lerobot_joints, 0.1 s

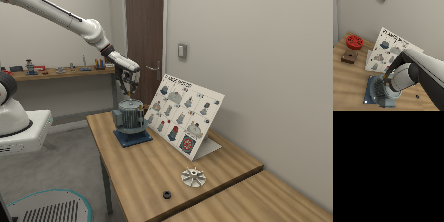R joints -1 -6 123 -21 32 11, 577 4 217, 0 -1 -100, 99 -15 0, 1, tips 22 50 176, 23 82 178, 10 63 89, -14 60 80, -31 59 73. Torso joints 504. Base. Camera 459 -889 512, 30 86 -41, 95 -32 3
{"j1.pos": -0.7, "j2.pos": -6.5, "j3.pos": 123.4, "j4.pos": -21.3, "j5.pos": 31.6, "j6.pos": 10.8, "grip.pos": 1, "thumb_x.pos": 21.6, "thumb_y.pos": 50.5, "thumb_z.pos": 176.2, "index_x.pos": 22.6, "index_y.pos": 82.1, "index_z.pos": 178.0, "middle_x.pos": 9.6, "middle_y.pos": 63.4, "middle_z.pos": 89.3, "ring_x.pos": -14.1, "ring_y.pos": 60.0, "ring_z.pos": 80.0, "little_x.pos": -30.9, "little_y.pos": 59.0, "little_z.pos": 72.6, "t1.pos": 503.9, "forward.pos": 0.0, "left.pos": 0.0, "turn_left.pos": 0.0}

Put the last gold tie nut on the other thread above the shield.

{"j1.pos": -0.7, "j2.pos": -5.5, "j3.pos": 123.9, "j4.pos": -20.8, "j5.pos": 29.2, "j6.pos": 12.0, "grip.pos": 0, "thumb_x.pos": 22.3, "thumb_y.pos": 59.2, "thumb_z.pos": 174.0, "index_x.pos": 24.3, "index_y.pos": 73.3, "index_z.pos": 175.5, "middle_x.pos": 9.5, "middle_y.pos": 63.3, "middle_z.pos": 89.1, "ring_x.pos": -14.3, "ring_y.pos": 60.3, "ring_z.pos": 79.6, "little_x.pos": -30.0, "little_y.pos": 58.7, "little_z.pos": 73.5, "t1.pos": 504.0, "forward.pos": -0.1, "left.pos": -0.1, "turn_left.pos": 0.0}
